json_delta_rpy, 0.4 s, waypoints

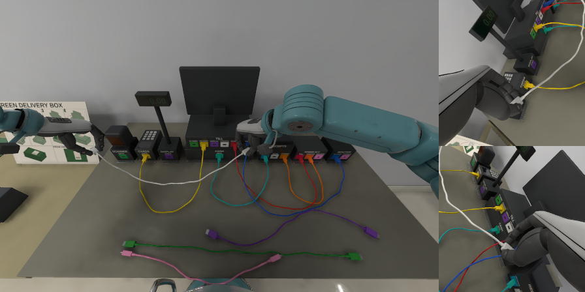R 463 -84 178, 3 -3 -100, 81 58 0, 11, tips 15 33 124, 21 59 125, 5 60 125. L 465 399 179, 2 3 -100, -81 59 0, 11, tips 15 -33 124, 21 -59 125, 4 -59 125. Base. Head 0 46. Camera 147 0 520, 70 0 -72, 0 -100 0

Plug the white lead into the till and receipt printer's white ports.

{"right": {"position": {"x": 3.0, "y": -57.6, "z": -31.1}, "rotation": {"roll": -0.1, "pitch": 0.0, "yaw": 18.7}, "grip": 0.00, "thumb": {"thumb_x": 3.0, "thumb_y": 19.0, "thumb_z": -7.0}, "index": {"index_x": -0.7, "index_y": -13.2, "index_z": -4.9}, "middle": {"middle_x": 0.1, "middle_y": -6.9, "middle_z": -2.8}}, "left": {"position": {"x": 3.9, "y": -146.6, "z": -12.0}, "rotation": {"roll": 0.1, "pitch": 0.1, "yaw": -17.9}, "grip": 0.00, "thumb": {"thumb_x": 2.1, "thumb_y": -19.1, "thumb_z": -7.3}, "index": {"index_x": -0.7, "index_y": 12.7, "index_z": -4.7}, "middle": {"middle_x": 0.3, "middle_y": 5.9, "middle_z": -2.6}}, "base": {"forward": 0.4, "left": 0.0, "turn_left": 0.0}, "head": {"pan": 0.1, "tilt": 0.0}}
